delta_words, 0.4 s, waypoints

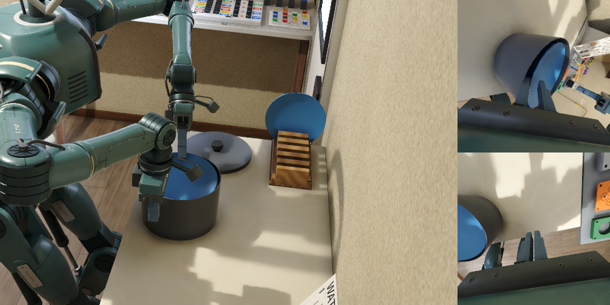R -86 898 1076, -1 100 0, -8 0 -100, 5. L -42 944 1370, 6 70 -71, 6 -72 -70, 18. Base. Camera 1081, 5 56 83, 100 -8 0

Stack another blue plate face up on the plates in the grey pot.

R right 0 open 3 L up 15 away 12 tipaway 16 ccw 1 tipleft 1 open 1 B500500500
